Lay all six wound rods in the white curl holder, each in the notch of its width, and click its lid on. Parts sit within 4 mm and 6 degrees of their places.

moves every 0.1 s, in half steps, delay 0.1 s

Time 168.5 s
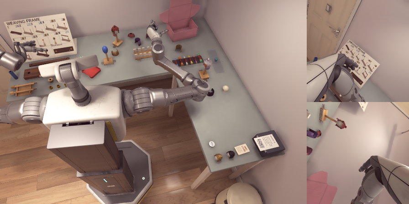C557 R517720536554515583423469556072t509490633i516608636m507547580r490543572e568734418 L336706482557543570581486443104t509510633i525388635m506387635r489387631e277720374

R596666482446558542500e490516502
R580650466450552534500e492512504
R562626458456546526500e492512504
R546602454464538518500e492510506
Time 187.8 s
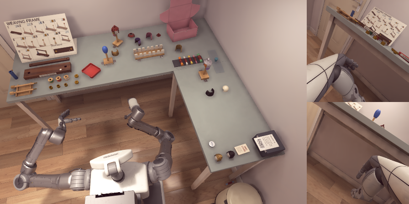C557 R458843459484593533475464590020t514526634i516575635m507547581r489544571e528870399 L360819427556543571582486444104t509510633i525388635m506387635r489387631e302833318

R502538500e500540500 L500538498e500540502
R502540498e500540500 L502538500e500540502
R500540498e500542500 L502540500e500542502
R500540498e500542500 L500540498e500544500
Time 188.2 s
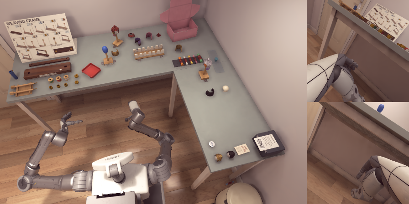C557 R458852459484593533475464590020t514526634i516575635m507547581r489544571e528879399 L360828427556543571582486444104t509510633i525388635m506387635r489387631e302842318

R500540500e500542500 L500540498e500544500
R502538500e500540500 L502536498e500540502
R502538500e500540500 L502538500e500540502
R502538498e500540500 L502538500e500540502
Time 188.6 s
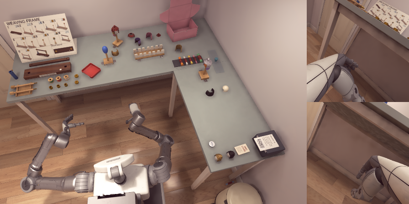C557 R458860459484593533475464590020t514526634i516575635m507547581r489544571e528886399 L360836427556543571582486444104t509510633i525388635m506387635r489387631e302849318

R502538498e500540500 L502538498e500540502
R500540498e500542500 L502538498e500542500
R500538500e498542500 L500538498e500542500
R502538500e498540500 L500538500e500542502
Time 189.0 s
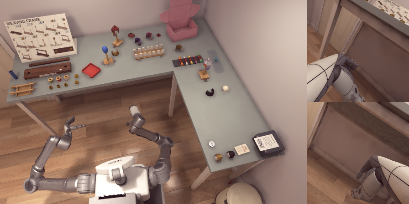C557 R458870459484593533475464590020t514526634i516575635m507547581r489544571e528897399 L360846427556543571582486444104t509510633i525388635m506387635r489387631e302860318

R502538498e500540500 L502538500e500540502
R502536498e500538502 L502534498e500538502
R500528500e498534506 L502528498e498534504
R500518500e496524506 L500518498e498524504
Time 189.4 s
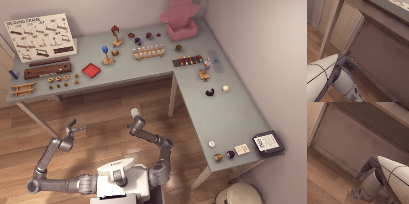C557 R458878459484593533475464590020t514526634i516575635m507547581r489544571e528904399 L360854427556543571582486444104t509510633i525388635m506387635r489387631e302866318

hold
L502498500
hold
hold
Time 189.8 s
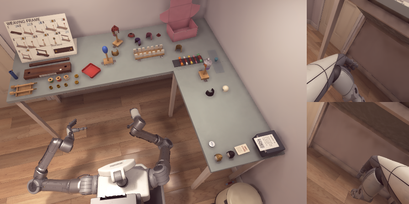C557 R458879459484593533475464590020t514526634i516575635m507547581r489544571e528907400 L360855427556543571582486444104t509510633i525388635m506387635r489387631e302869319

hold
R522492506500502506500t500501500i500499500
R544482514500506514500
R562474520500510520500 L502498498
R574468524502510522500
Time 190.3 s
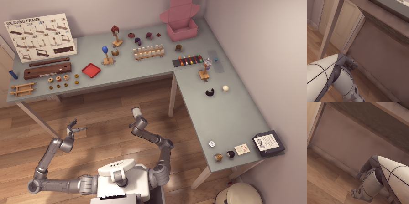C557 R463877460480592533479463590019t515526634i517575635m507547581r489544571e530907399 L360855427556543571582486444104t509510633i525388635m506387635r489387631e302869319

R588464528504512526500
R596462532504516528500
R600462532504516528500
R602462530506516528500
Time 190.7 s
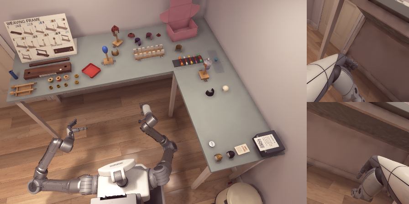C557 R480869467466586537495459591018t515527634i517575635m507547581r489544571e538909395 L360855427556543571582486444104t509510633i525388635m506387635r489387631e302869318

R602462528508518530500
R602464528510518528500
R602466526512518526500
R600466524512520526500
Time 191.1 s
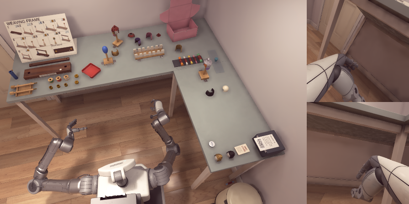C557 R502861474453575546515455588018t515527634i517575635m507547581r489544571e544911390 L360855427556543571582486444104t509510633i525388635m506387635r489387631e302869318

R602468522512520526500
R602470522514520524500
R602472520514522524500
R602474518514522522500
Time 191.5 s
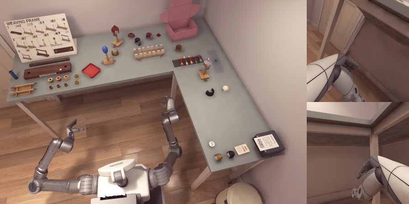C557 R525853479447560560536452580018t515527634i517575635m507547581r489544571e548913387 L360855427556543571582486444104t509510633i525388635m506387635r489387631e302869318

R604476518516524520500
R604476516518524520500
R602478512518526518500
R602482510518526518500
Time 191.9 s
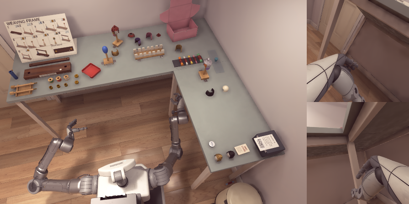C557 R548847484450544574556451567018t515527634i517575635m507547581r489544571e549913386 L360855427556543571582486444104t509510633i525388635m506387635r489387631e302869318

R604484508518528516500
R604486506518528514500
R602488502518530512500
R604494500516532510500
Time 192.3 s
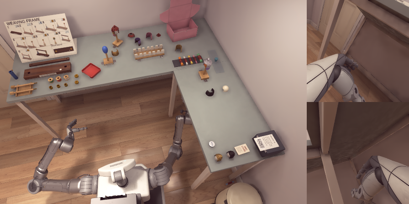C557 R574842486463526589575452545018t515527634i517575635m507547581r489544571e546914387 L360855427556543571582486444104t509510633i525388635m506387635r489387631e302869318

R604498496516534508500
R602502490514534506500
R600508484512536506500
R598512480510538504500
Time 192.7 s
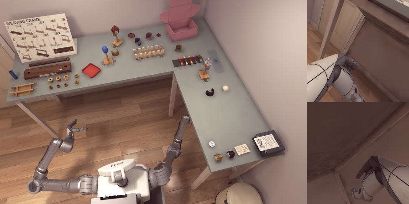C557 R598842484485514598586453520018t515527634i517575635m507547581r489544571e542913390 L360855427556543571582486444104t509510633i525388635m506387635r489387631e302869318

R594518474506540502500
R590526468504540502500
R584532462500540502500
R578538458496540504500
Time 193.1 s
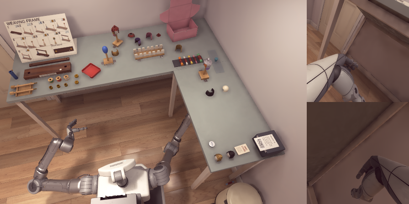C557 R618846479509509599589454496018t515527634i517575635m507547581r489544571e537911393 L360855427556543571582486444104t509510633i525388635m506387635r489387631e302869318

R572542452494540504500
R564546448492538504500
R558550444488538506500
R552552442486538508500e458466534
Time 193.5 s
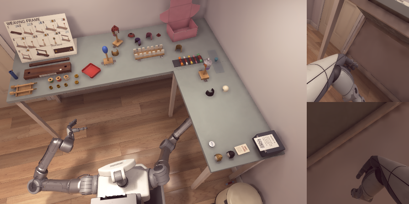C557 R636855467536514592586456473018t515527634i517575635m507547581r489544571e529907399 L360855427556543571582486444104t509510633i525388635m506387635r489387631e302869318

R544554440484536510500e462464534
R540558438482534512500
R536560436482532514500
R530562436482532516500
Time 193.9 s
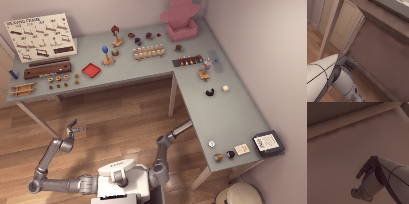C557 R648870451559529576579458455018t515527634i517575635m507547581r489544571e521899407 L360855427556543571582486444104t509510633i525388635m506387635r489387631e302869318

R526562432482532518500
R522562432482530518500
R520564432482528520500
R518564430482528522500
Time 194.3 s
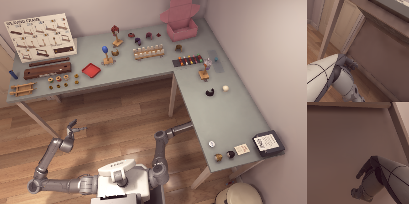C557 R654884438568544559573461444018t515527634i517575635m507547581r489544571e518893411 L360855427556543571582486444104t509510633i525388635m506387635r489387631e302869318

R516562430482526522500
R514560436484524520500
R510550448488520518500
R506540456492516516500
